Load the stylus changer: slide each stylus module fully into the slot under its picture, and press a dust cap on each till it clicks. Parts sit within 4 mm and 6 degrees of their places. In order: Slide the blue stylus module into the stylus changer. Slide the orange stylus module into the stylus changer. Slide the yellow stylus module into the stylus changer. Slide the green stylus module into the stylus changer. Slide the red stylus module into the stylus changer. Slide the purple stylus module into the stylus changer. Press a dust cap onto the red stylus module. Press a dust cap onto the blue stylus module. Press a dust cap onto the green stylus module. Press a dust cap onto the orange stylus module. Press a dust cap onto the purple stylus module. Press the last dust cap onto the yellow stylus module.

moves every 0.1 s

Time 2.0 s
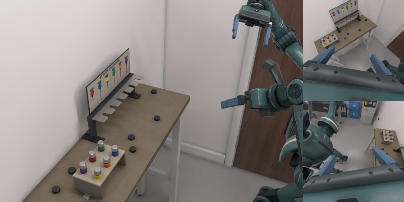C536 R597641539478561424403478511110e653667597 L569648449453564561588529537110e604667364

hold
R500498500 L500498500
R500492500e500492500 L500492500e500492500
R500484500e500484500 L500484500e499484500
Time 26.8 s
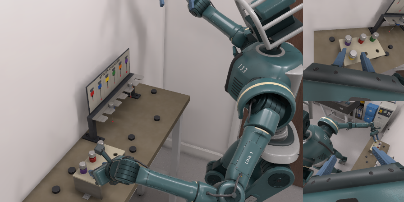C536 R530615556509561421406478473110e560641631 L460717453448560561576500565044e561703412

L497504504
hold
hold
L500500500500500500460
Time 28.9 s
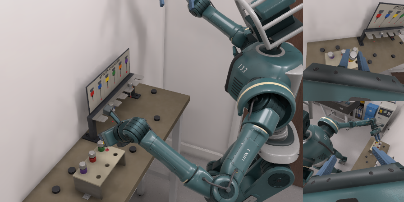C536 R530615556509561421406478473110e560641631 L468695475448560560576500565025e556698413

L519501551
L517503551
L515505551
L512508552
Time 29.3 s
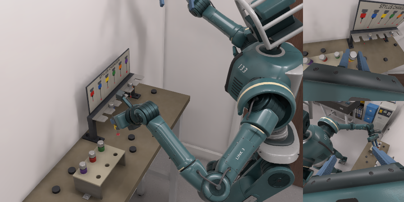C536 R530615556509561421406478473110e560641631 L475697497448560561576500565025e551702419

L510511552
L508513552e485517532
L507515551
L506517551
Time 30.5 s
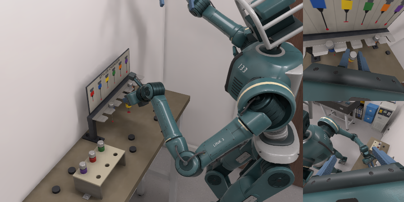C536 R530615556509561421406478473110e560641631 L481712548448560561576500565025e539714454

hold
hold
L494500502
L489500504
L488500505
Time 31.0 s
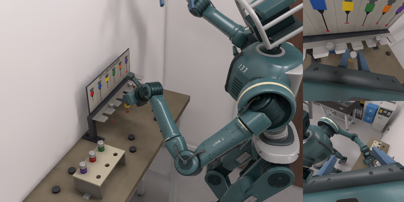C536 R530615556509561421406478473110e560641631 L479712548448560561576500565025e538713455

L489500505
L490500505
L490500505
L489500505
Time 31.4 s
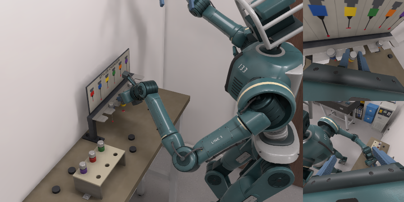C536 R530615556509561421406478473110e560641631 L475712550448560561576500565025e536712458

L489500505
L489500505
L490500504
L494500502
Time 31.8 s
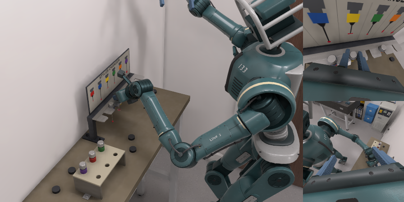C536 R530615556509561421406478473110e560641631 L470712553448560561576500565025e535710461

hold
hold
L500500500500500500500
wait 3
L499500500500500500514
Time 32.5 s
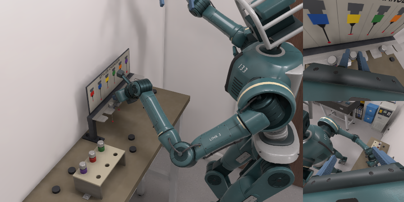C536 R530615556509561421406478473110e560641631 L470712553449560561576500565025e535710461

hold
hold
hold
L501500500500500500506
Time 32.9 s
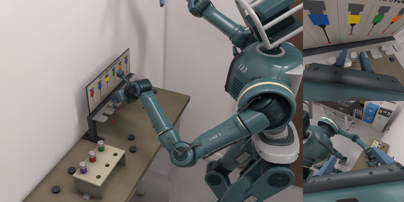C536 R530615556509561421406478473110e560641631 L469712553449560561576500565043e534710461

L504494495
L508486487501500501500
L508479477
L505478469500501500500
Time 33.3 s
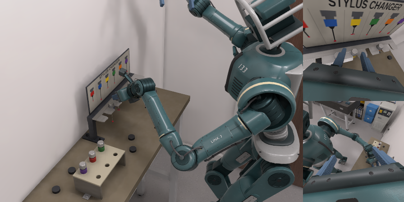C536 R530615556509561421406478473110e560641631 L472705546448559562576500564045e535709456

L498480461499502499500
L494487454499502499500
L491496449499502499500
L491504448
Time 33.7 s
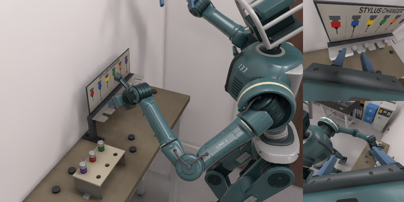C536 R530615556509561421406478473110e560641631 L470701526451561562578500562045e537706443

L491509448499502500500
L491511449499502500500
L491512449499502499500
L491512449
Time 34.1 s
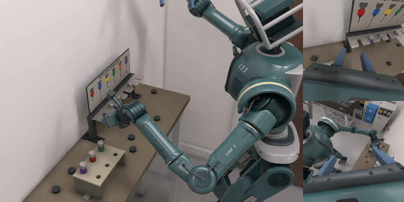C536 R530615556509561421406478473110e560641631 L467705507453562563580500560045e545704429

L491512449500502500500e517499479
L491513451499502500500
L493511459
L495507470499501499500
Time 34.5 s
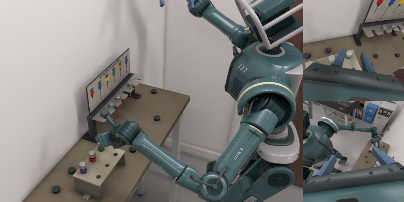C536 R530615556509561421406478473110e560641631 L463710486454562563581500558045e551703421

L497504484
L499502494500500500500
hold
hold
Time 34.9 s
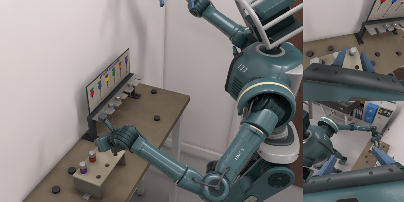C536 R530615556509561421406478473110e560641631 L462711482455563564582500558045e552703419

L497507505
L494513509
L493515510
L493512509
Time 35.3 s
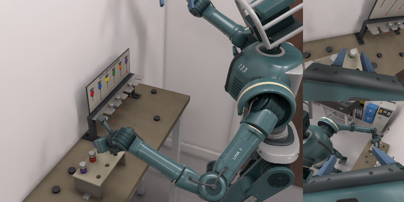C536 R530615556509561421406478473110e560641631 L460716485455563564582500558045e551705422

L494510508
L495507507
L498504505
hold
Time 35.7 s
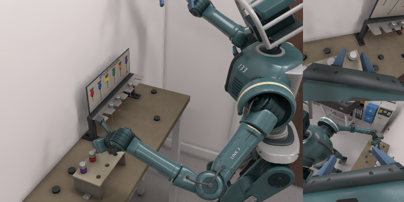C536 R530615556509561421406478473110e560641631 L458718488455563564581500558045e550706425

hold
L500500499500500500460
L499500499500500500460
L499500500500500500460
